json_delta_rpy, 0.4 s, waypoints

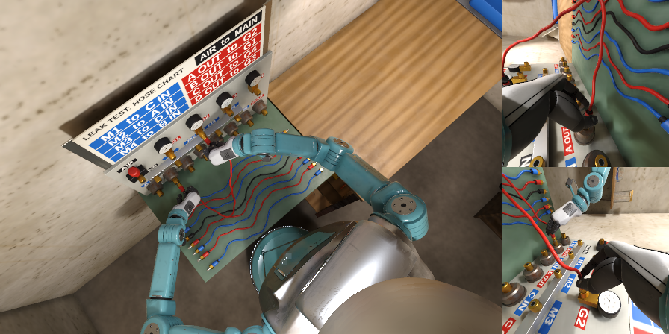R 559 0 1133, 70 -2 -71, 3 100 0, 0, tips 12 36 124, 17 50 124, 6 44 69. L 547 170 936, 68 0 -73, 0 100 0, 13, tips 15 -27 124, 15 -67 125, 6 -44 73. Base. Camera 236 106 2104, 19 -16 -97, -64 -77 0

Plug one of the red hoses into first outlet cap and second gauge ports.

{"right": {"position": {"x": 1.7, "y": 0.1, "z": -1.6}, "rotation": {"roll": 0.0, "pitch": 0.0, "yaw": 0.1}, "grip": 0.13, "thumb": {"thumb_x": 2.9, "thumb_y": -7.4, "thumb_z": -0.2}, "index": {"index_x": -2.6, "index_y": 15.7, "index_z": 0.7}, "middle": {"middle_x": 0.0, "middle_y": 0.1, "middle_z": 4.9}}, "left": {"position": {"x": -3.7, "y": -1.7, "z": -1.9}, "rotation": {"roll": 0.1, "pitch": -0.2, "yaw": -0.2}, "grip": 0.12, "thumb": {"thumb_x": 0.1, "thumb_y": -1.0, "thumb_z": 0.2}, "index": {"index_x": 0.2, "index_y": 1.1, "index_z": -0.1}, "middle": {"middle_x": 0.0, "middle_y": 0.1, "middle_z": 1.5}}, "base": {"forward": 0.1, "left": 0.0, "turn_left": 0.0}}
